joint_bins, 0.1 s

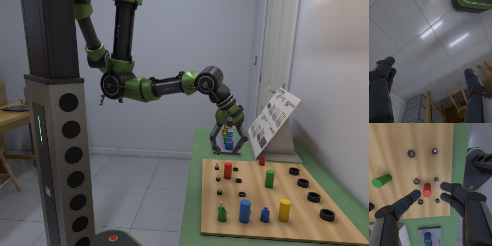R joints 70 -17 119 14 -66 158, 220 -524 129, -1 1 -100, -65 76 2, 36, tips 0 -27 145, 12 27 146, -12 26 147. L joints 41 32 53 -27 -115 -46, 442 594 98, 0 0 -100, -100 0 0, 126, tips 0 75 145, 12 -74 147, -12 -74 147. Torso joints 765. Base. Camera -451 -983 433, 69 68 -26, 70 -71 2

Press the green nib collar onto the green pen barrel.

141 132 123 128 130 128 74 128 128 128 128 128 128 128 128 128 128 128 128 128 128 128 255 128 128 128 128 128 128 128 128 128 128 128 128 128
